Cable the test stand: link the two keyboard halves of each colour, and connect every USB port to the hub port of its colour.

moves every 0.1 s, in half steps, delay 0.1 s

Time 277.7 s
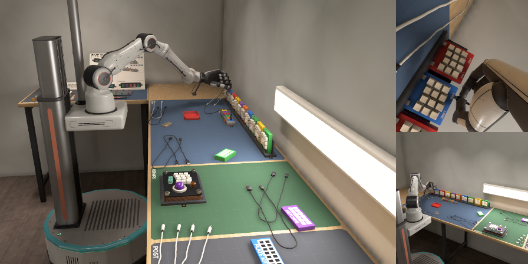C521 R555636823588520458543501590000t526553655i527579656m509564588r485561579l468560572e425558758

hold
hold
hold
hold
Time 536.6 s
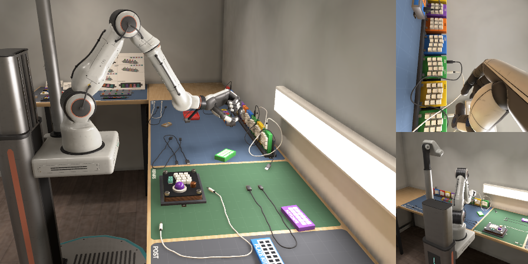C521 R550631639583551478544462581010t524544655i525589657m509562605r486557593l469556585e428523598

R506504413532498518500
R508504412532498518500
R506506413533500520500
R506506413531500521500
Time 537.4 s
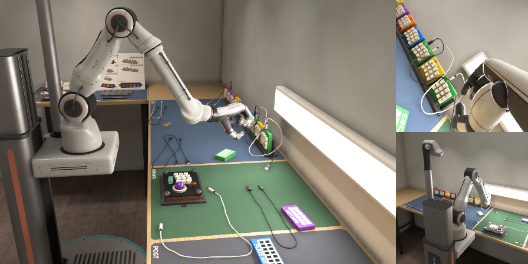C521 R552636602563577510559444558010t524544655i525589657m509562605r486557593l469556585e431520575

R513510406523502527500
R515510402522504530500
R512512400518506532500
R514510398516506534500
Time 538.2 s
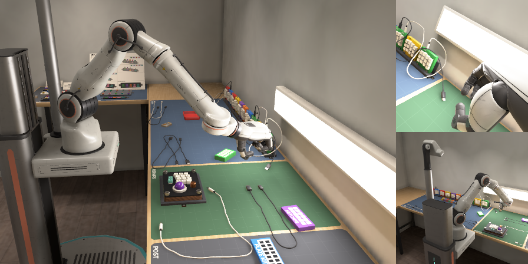C521 R557643558523593528586467539010t524544655i525589657m509562605r486557594l469556585e439529554

R513518406494518533500
R515518410491520529500
R514522416489522527500
R513524422487522524500
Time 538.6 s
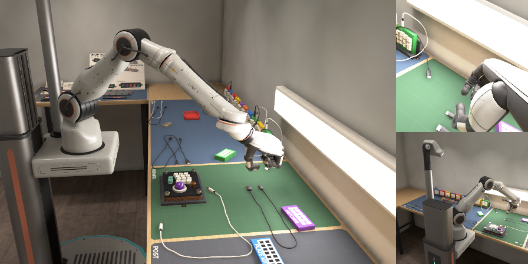C521 R559648537503597523596490526010t524544655i525589657m509562605r486557594l469556585e444537547

R509526441489516513500
R505526461495510505500
R502518484498504500500
hold
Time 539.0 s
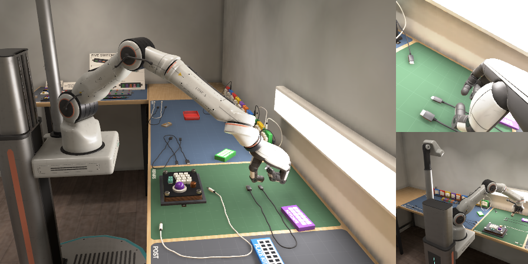C521 R560654524496598519599501516010t524544655i525589657m509562605r486557594l469556585e448543543

hold
hold
hold
hold
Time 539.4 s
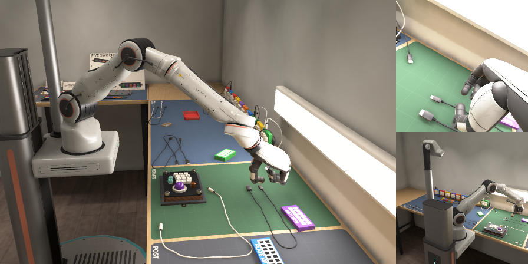C521 R561654524497598519599500516010t524544655i525589657m509562605r486557594l469556585e448544542

hold
R498498504
hold
hold
hold
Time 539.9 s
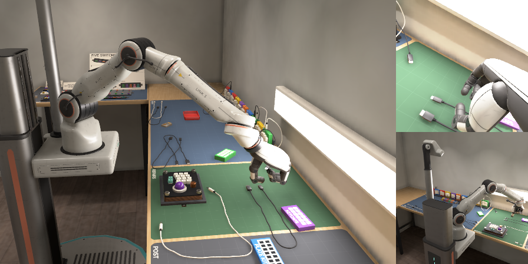C521 R561654524497598519599500516010t524544655i525589657m509562605r486557594l469556585e448544543

R492510521500498500500t500501500i499499500
R489522542500496502500
R486532552498494502500i500499500
R489534546498494502500
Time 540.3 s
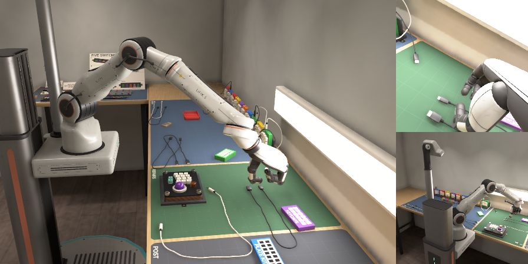C521 R559658530495598519598501518009t524545655i525589657m509562605r486557594l469556585e448543544

R492534531500494502500
R494534519500494502500
R497528508
R498518504
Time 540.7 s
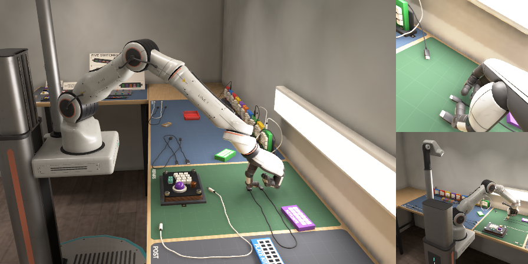C521 R558666536493598518597503523009t524545655i525588657m509562605r486557594l469556585e451545546

R498510500
R496508500
R498504500
hold
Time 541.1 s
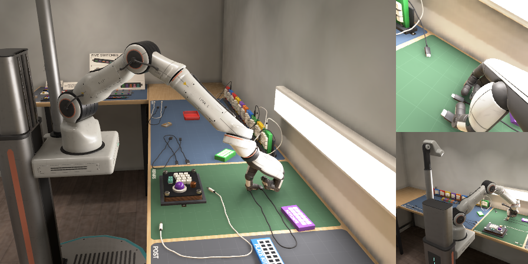C521 R558668536493598518597503522008t524546654i525588657m509562605r486557594l469556585e452546546

Rt500499500
hold
hold
Rt500498501
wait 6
Rt500500501i500498500
Rt500504501i501495500
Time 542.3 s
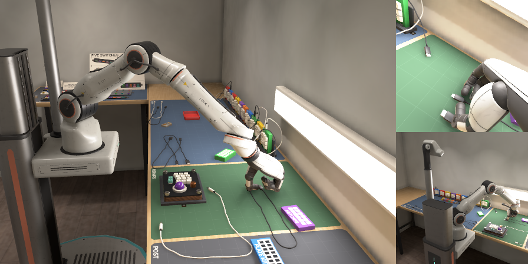C521 R558668536493598518597503522008t524546654i525588657m509562605r486557594l469556585e452547546

hold
Rt500504500i501495500
Rt500503500i500495500
Ri500495500
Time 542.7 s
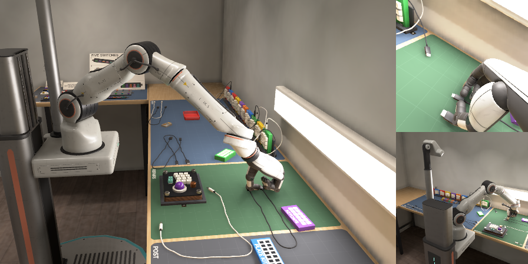C521 R558668536493598518597503522001t525550655i526583657m509562605r486557594l469556585e452547546

Rt500503500i500495500
R496500500t500499499i500499499
Rt500502498i500497498m500500498r500500499l501500498
Rm500500496r500500496l501500496
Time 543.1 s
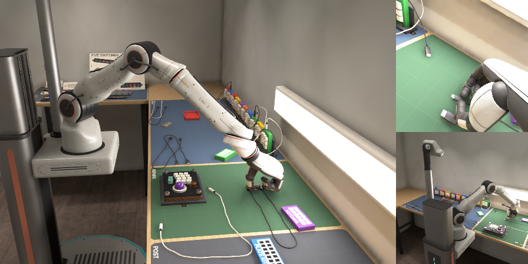C521 R558669536493598518597503522000t524551654i526580657m509562605r486557593l469556585e452547546

Rt500503499m500500495r500500496
Rt501504499i501497499m500500495r500500496l500500496
Ri501496499m500500496r500500496l500501497
Rt501505498i501495498m500500496r500501496l501501497
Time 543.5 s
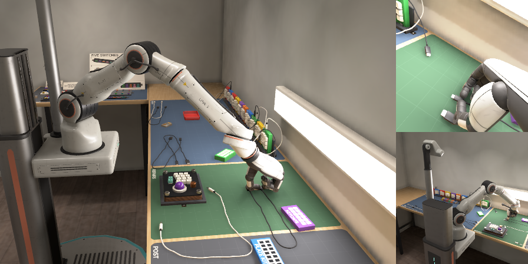C521 R558669536493598518597503522000t524552654i526579656m509562599r486557588l470556580e452547546

Ri501494497m500500496r500501496l501501497
Rt501506498m500500496r500501496l500501497
Rm500500497
Rt500502499i500498499m500500501r499500500l501500500
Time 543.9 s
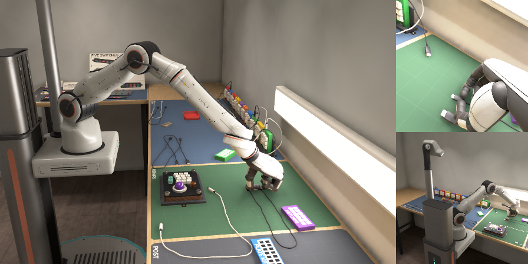C521 R558669536493598518597503522000t525552654i526579657m509562594r486558583l469558576e452547546

Rt500499500i500501500m500500503r500500502l501499502
Rt500498500
Rt500498500i500502500m500500501
Rt500497500i500503500
Rt500497500i499504500
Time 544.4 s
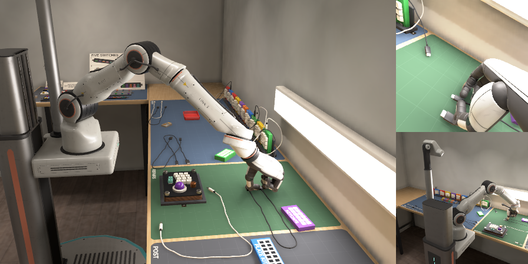C521 R558669536493598518597503522000t525550654i526580656m509562596r486558585l470557577e452547546

Rt500497500
Rt500497500
Ri500502501
R498500500t500499500
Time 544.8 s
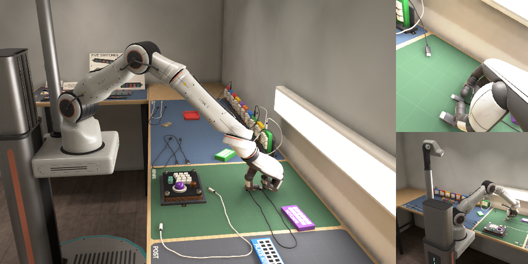C521 R558669536493598518597503522004t524547654i526583656m509562596r486558585l470557577e452547546

Rt500501500
hold
Rt500505501i500497501m500500509r500499509l500499507
Rt500505501i500496501
Rt500505500i500496500
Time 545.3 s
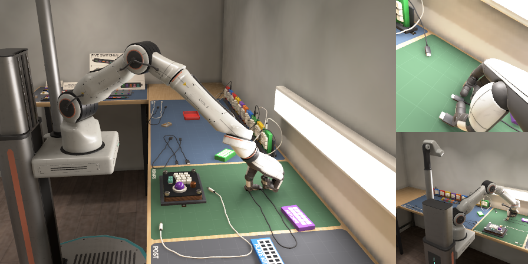C521 R558669536493598518597503522001t525549654i526582657m509562601r486557590l470556581e452547546

Rt500504500i500495500
Rt500499500i500499500
Rt500501499i500497499m500500499r500500498l501500499
Rt500502498i500497498m500500496r500500496l501500497
Rt500504498i500496498m500500495r500500496l501500496
Rm500500495r500500496l500500496
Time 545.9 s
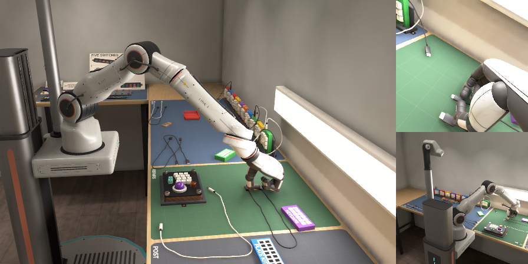C521 R558669536493598518597503522000t525551654i526579656m509562603r486557592l470556583e452547546

Ri501496499m500500496r499501496l500501497
Rm500500496r499501496l500501497
R498498500t501505498i501495498
R498492502t501506498r500501498
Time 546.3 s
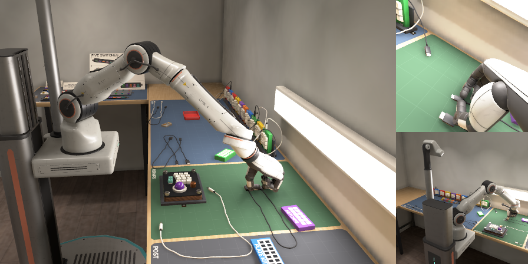C521 R558669536493598518597503522000t524551654i526579657m509562597r486557587l470557578e452547546

R498484502i501494497
R498474500t501507498i501493497
R496468502t501508497i501492496m500500498r500501498l500501499
R491464511500498500500m500501496r500501497l500501497
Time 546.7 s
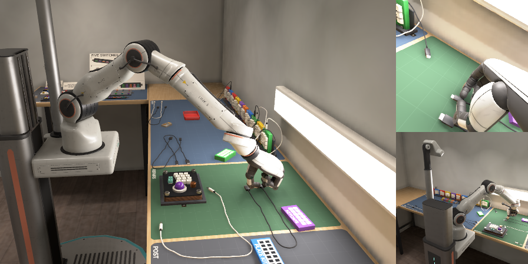C521 R558666536493598518597503522000t525552654i526579657m510562596r486558585l469557577e451545546

R485460528502494496500m500500496r500501496
R478458549506488485500m500501496l500501497
R472458566510482479500r499502498
R469460578511482473500t501510496i502490495r499502498
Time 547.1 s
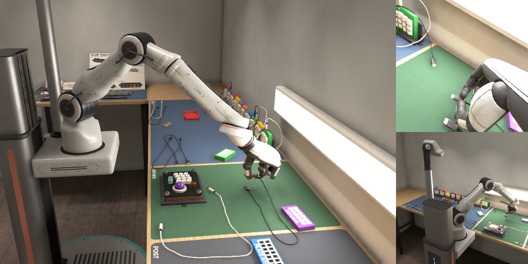C521 R555658542497598519596497527000t525552655i526579657m510563591r486559581l469558574e446538549

R468464586511482471500t501511495i502489494
R467466593506484469500t501512495i502488494
R467468597504486467500t502513494i503487493
R465470599500486466500
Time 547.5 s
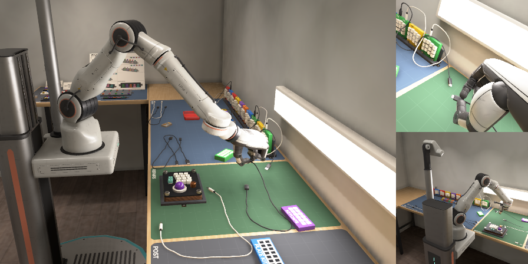C521 R550650561515596525589476538000t524552655i526579657m510564590r485561580l469559573e438529554

R465474599496488464500t502514493i503486492m500500501r500500501l501500501
R465474599492492465500
R465476597486494467500t502515492
R467478595482494470500
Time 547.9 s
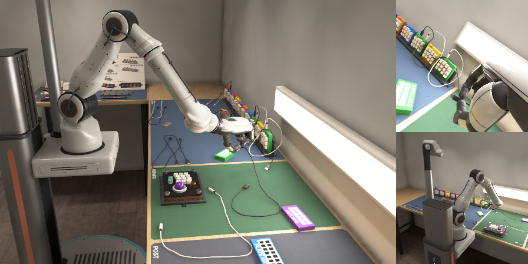C521 R544643582538590523576456547000t524552655i528577656m510564591r486561581l469559573e431521563

R468480590481494472500
R470482586479494472500t503517491i501486492m500500499r500500499l500500499
R470482584477494473500t503514492i501489494m500500498r500501498
R471482582475494475500t503512493i502491495
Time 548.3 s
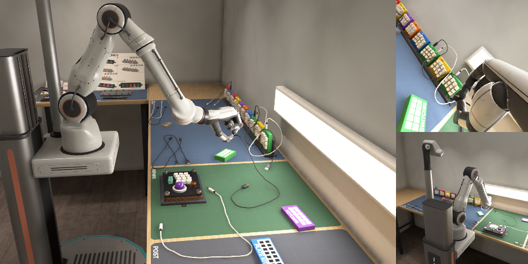C521 R538638602556582512563448557000t524552655i526577656m510564591r486561581l469559573e424517573

R473482578473494477500t502511494i502493497l501501499
R475482577473494477500t502510495i501494498
R475484576473496477500t501509495i500495498
R474484574471496479500
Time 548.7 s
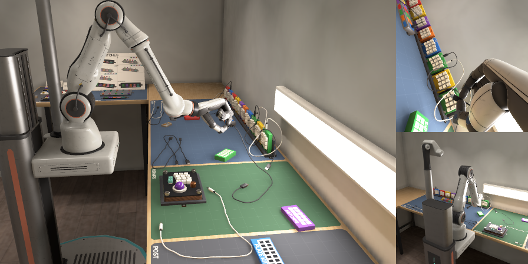C521 R534634619570571498551451570000t525552656i527577656m510564589r486561579l469560572e419514581

R472484574469496479500
R474484572469496479500
R476486573470498481500
R476486573470498483500
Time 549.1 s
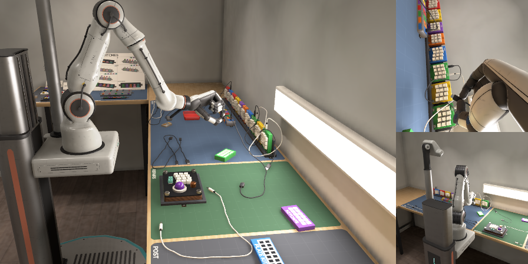C521 R529630635581557486542461582000t524552656i526577656m510564589r486561579l469560572e415514590

R477484575468500484500
R475484576468502484500t502509495
R475484576466502486500
R475484576466504488500t502511494i501494497
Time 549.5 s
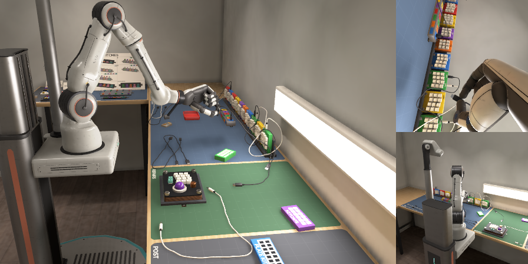C521 R524626651587542473539477589000t524552656i526577656m510564589r486561579l469560572e413516600

R475484577467506490500t502510494i501495498
R473484582467508490500t502512493i501493497
R475484577471508493500t502513492i501491496
R477488563484504498500t503515491i502490495
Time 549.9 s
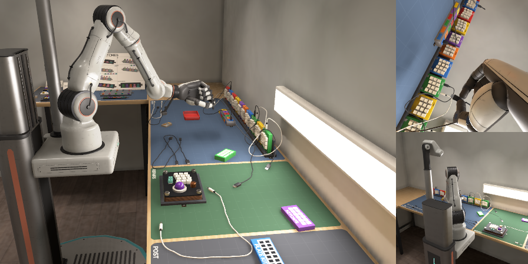C521 R519622668588525460542497591000t524552655i526577656m510564589r486561579l469560572e411520612

R483490544494500499500t503517490i502488494
R492492519
R498496502t503515491i502490495
R500498496500498500500t502513492i501492496
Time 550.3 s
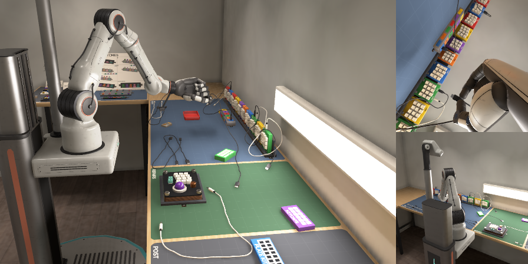C521 R515620679588520456544504590000t524552655i526577656m510564589r486561579l469560572e410523618

Rt502510494i501496498m500501499r500500499
Ri501496499m500501500
hold
hold
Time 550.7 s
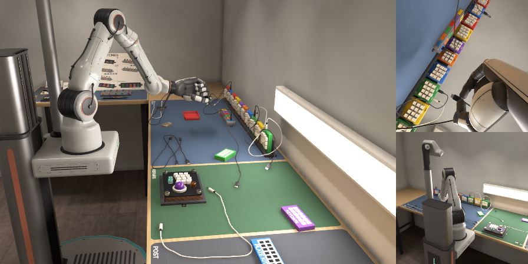C521 R515620679588520457543504590000t524552655i527577656m510564588r486561579l469560572e410522617

R500498496
R501498494
hold
hold
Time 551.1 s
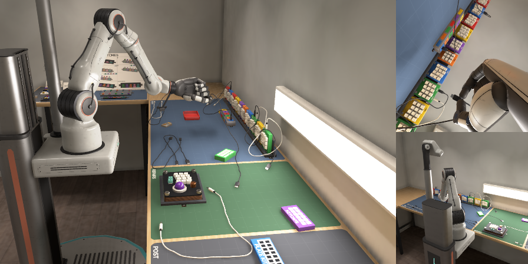C521 R516620678588520457543504590000t525552655i527577657m510565589r486561579l469560572e410522617

hold
B500505500
B500517500
R498498500 B500533499
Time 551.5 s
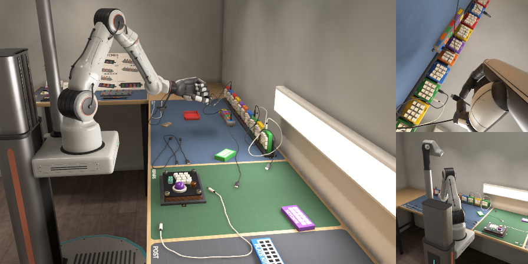C521 R516620679588520457543504590000t525552655i527577657m510565589r486561579l469560572e410522618

B501545499
B501553500
R498498500500502500500 B501555500
B500551499
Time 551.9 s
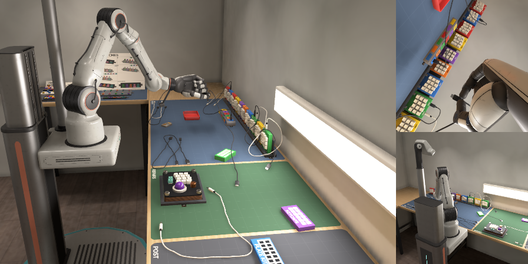C521 R514620700588520457543504590000t525552655i527577657m510565589r486561579l469560572e408522635

B500542499
B500528500
B500512500
hold
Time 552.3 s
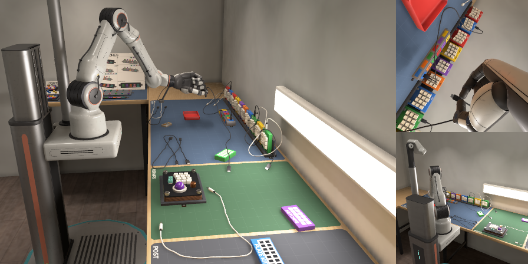C521 R511620716588520456544504590000t525552655i527577657m510565589r486561579l469560572e405522654

hold
hold
hold
hold
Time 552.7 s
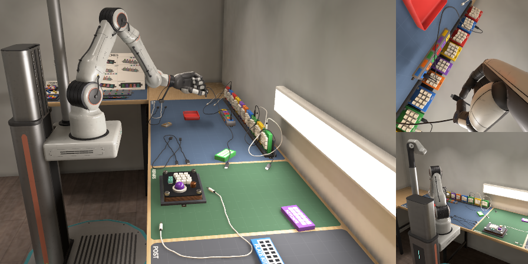C521 R512620715588520456544504590000t525552655i527577657m510565589r486561579l469560572e405522654

hold
hold
R502498498
R516500500
R532502502
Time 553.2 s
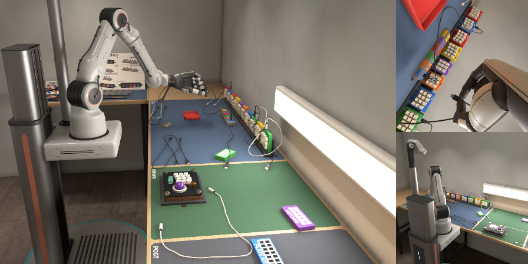C521 R512620715588520456544504590000t525552655i527577657m510565589r486561579l469560572e405522654

R553506506
R567506508t503511493i501494497r499500500
R582510508t503513492i501492497
R588512509t503515491i501491496
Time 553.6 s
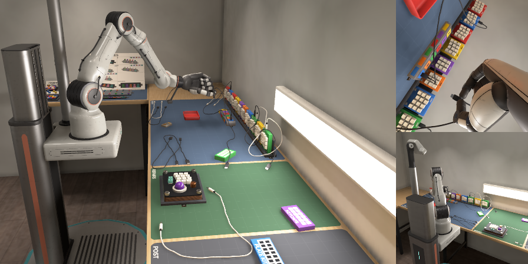C521 R525622717587520456545504589000t525552655i527577656m510565589r486561579l469560572e411526657

R592516511t503516490i501489495
R592520511t503518489i502488494
R586522510t504519489
R578522509502496498500
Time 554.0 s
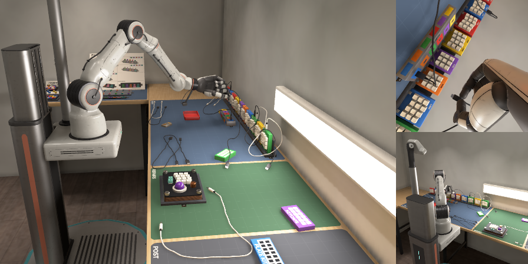C521 R545626719587520455545505589000t524553655i526577656m510565589r485561579l469560572e422535660

R561520507
R547516504
R533512504
R523508503
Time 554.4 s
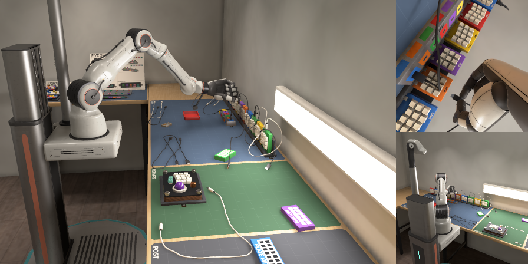C521 R558631721587520455545504589000t525553655i526577656m510565589r485561579l469560572e430544663

R510502501
Rt503517490i502489496
Rt503513492i501494498m500500499
Rt503510494i501496499
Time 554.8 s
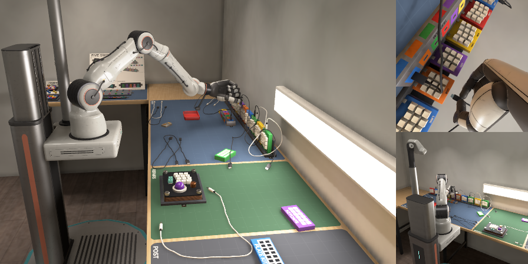C521 R561632721588520456544504590000t524553655i526577656m510565589r485561579l469560572e432547663

hold
R500498498t503511493i501495498m500499501
R508498501502508500500t503516491i502490496r500500501l500499501
R519498504502516500500t503517490i502489495
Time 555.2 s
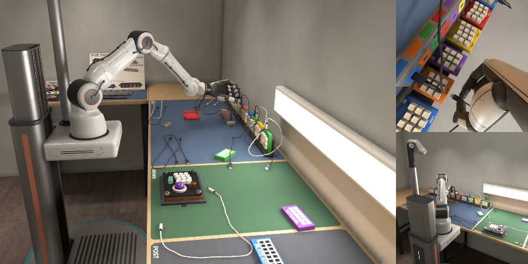C521 R561632721588520456544503590000t525553655i527577657m510564588r485561579l469560572e432547663

R523498507500520500500t503518489i502488494
R523498507500520500500t504521487i502485492r500500499l501500500
R519500506502514500500t504524485i502482490
R514502502t504527482i501479488
